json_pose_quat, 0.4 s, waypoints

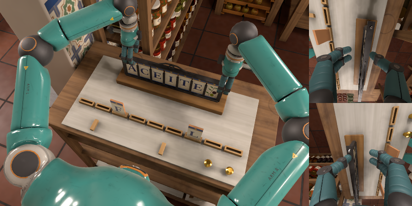R 577 -173 213, 0 0 -100, -100 -3 0, 43, tips 0 -30 146, 12 29 146, -12 30 147. L 586 187 213, 1 0 -100, 100 4 1, 43, tips 0 31 146, 12 -29 147, -12 -29 147. Base. Camera 27 -136 941, 46 20 -86, 36 -93 -2
{"right": {"position": [0.577, -0.173, 0.213], "rotation": [0.002, -0.718, 0.696, -0.001], "gripper": 0.043, "thumb": [0.000, -0.030, 0.146], "index": [0.012, 0.029, 0.146], "middle": [-0.012, 0.030, 0.147]}, "left": {"position": [0.586, 0.187, 0.213], "rotation": [0.001, 0.694, 0.720, 0.004], "gripper": 0.043, "thumb": [0.000, 0.031, 0.146], "index": [0.012, -0.029, 0.147], "middle": [-0.012, -0.029, 0.147]}, "base": [0.000, 0.000, 0.000]}

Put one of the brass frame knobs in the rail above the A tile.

{"right": {"position": [0.464, -0.256, 0.195], "rotation": [0.000, -0.758, 0.653, 0.000], "thumb": [0.000, -0.031, 0.146]}, "left": {"position": [0.511, 0.062, 0.200], "rotation": [0.003, 0.611, 0.792, 0.000], "middle": [-0.012, -0.030, 0.147]}}
